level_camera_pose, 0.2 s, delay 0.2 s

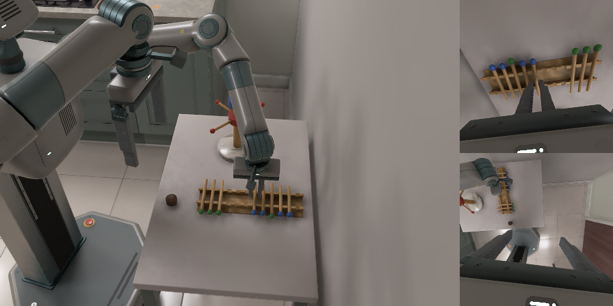R -170 600 673, 0 100 0, -30 0 -95, 128. L 77 1025 899, 2 97 24, -100 0 8, 16. Base. Camera 1082, 0 69 72, 100 0 0
R457650418500600500470500405128 L519756475502597524400500508016 B500500500

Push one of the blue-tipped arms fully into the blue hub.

L520761475502597525400500508016
